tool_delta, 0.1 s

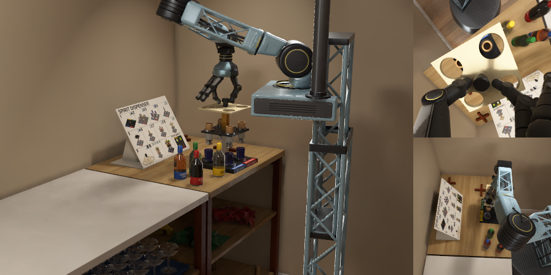R 89 515 2797, 0 100 -1, -92 0 -40, 42, tips 0 -34 176, 30 125 157, 0 31 178, -30 123 159. Base. Camera 827, 0 24 97, 100 -1 0

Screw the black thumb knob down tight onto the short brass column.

R500500500500500456501t500499500i500499500m500500500r500502498
